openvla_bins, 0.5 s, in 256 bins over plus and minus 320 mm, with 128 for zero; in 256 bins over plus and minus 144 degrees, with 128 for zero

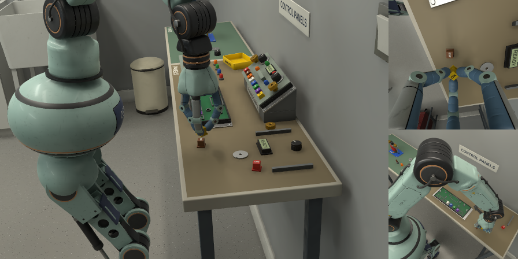R 16 -6 1113, 7 90 43, 77 22 -59, 15, tips 0 -14 146, 13 8 145, -14 8 146. Base. Camera 542, -7 -90 -43

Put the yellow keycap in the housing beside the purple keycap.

127 116 152 131 168 147 0 128 128 128 128 128 128 128 128 128 128 128 128
